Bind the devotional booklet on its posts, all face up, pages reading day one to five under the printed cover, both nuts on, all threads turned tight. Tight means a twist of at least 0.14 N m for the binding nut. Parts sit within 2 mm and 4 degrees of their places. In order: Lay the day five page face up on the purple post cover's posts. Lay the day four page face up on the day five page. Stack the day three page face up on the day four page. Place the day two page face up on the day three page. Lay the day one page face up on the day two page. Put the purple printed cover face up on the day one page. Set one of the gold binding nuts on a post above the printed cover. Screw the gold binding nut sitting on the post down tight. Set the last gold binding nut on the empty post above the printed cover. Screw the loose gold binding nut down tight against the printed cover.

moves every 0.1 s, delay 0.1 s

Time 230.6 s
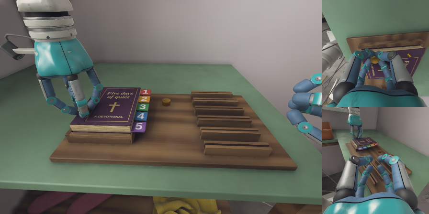C533 R545529293421513559554560559020t500483623i517500623m500516623r483500623e640505214 L461545314501600500447501585014t500509622i510500622m500481623r483500622e391473302 E512534

L500499498500559500500t500482488i475500482m499528482r528500481
L500498497500559500500t500480487i473500480m499530480r531500479
L500498497500559500500t500479485i472500477m499532478r532500477e502496501
L500499496500559500500i472500478m499532478
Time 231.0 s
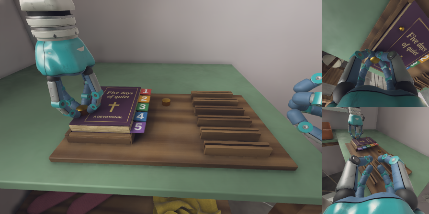C533 R545529293421513559554560559020t500483623i517500623m500516623r483500623e640505214 L461544314500600500532500595014t500509622i510500622m500481622r483500622e392472302 E512534

L499499496500559500500m499532478
L499499495500559500500m499532478
L499498495500559501500e502495501
L498498496500550501500e502493501
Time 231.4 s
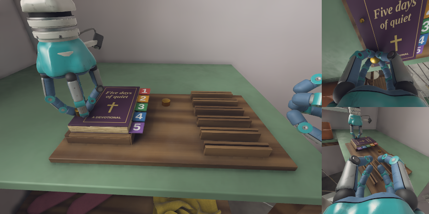C533 R545529293421513559554560559020t500483623i517500623m500516623r483500623e640505214 L462545314501600500593499537013t500509622i510500622m500482622r483500622e393471303 E512534

L497498497499535500500m499532478
L497498497499524500500m499532478
L499499499500500500500m498532478r533499477
Lm498532478r533499477
